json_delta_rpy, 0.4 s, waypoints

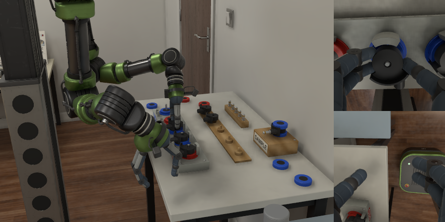R 245 -450 971, 13 2 -99, -99 -8 -13, 62, tips 0 -40 146, 12 39 147, -12 39 147. L 393 -3 911, 0 1 -100, -13 -99 -1, 33, tips 0 25 145, 12 -26 147, -12 -25 146. Base. Camera 107 -1292 1510, 18 91 -39, 98 -20 -3

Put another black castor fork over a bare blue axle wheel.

{"right": {"position": {"x": 0.1, "y": -0.1, "z": -0.1}, "grip": 0.50, "thumb": {"thumb_x": 0.0, "thumb_y": -0.4, "thumb_z": 0.0}, "index": {"index_x": 0.0, "index_y": -0.1, "index_z": 0.0}, "middle": {"middle_x": 0.0, "middle_y": -0.3, "middle_z": 0.0}}, "left": {"position": {"x": -0.1, "y": 0.0, "z": -8.6}, "grip": 0.14, "thumb": {"thumb_x": 0.0, "thumb_y": -6.0, "thumb_z": -2.0}, "index": {"index_x": 0.0, "index_y": 5.0, "index_z": -1.0}, "middle": {"middle_x": 0.0, "middle_y": 6.0, "middle_z": -1.0}}, "base": {"forward": 0.1, "left": 0.1, "turn_left": 0.0}}
